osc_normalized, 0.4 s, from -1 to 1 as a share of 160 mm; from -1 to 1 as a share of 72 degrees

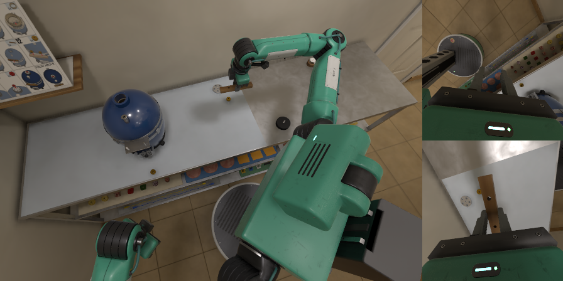R 438 -372 233, 9 -9 -99, -70 70 -12, 23. L 370 309 253, 0 1 -100, 100 1 0, 35. Base. Camera 209 183 940, 23 -34 -91, -84 -54 -1

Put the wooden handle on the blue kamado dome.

[0.067, 0.520, 0.250, 0.012, 0.011, 0.008, 1.00, 0.000, 0.000, 0.000, 0.000, 0.000, 0.000, 0.36, 0.000, 0.000, 0.000]
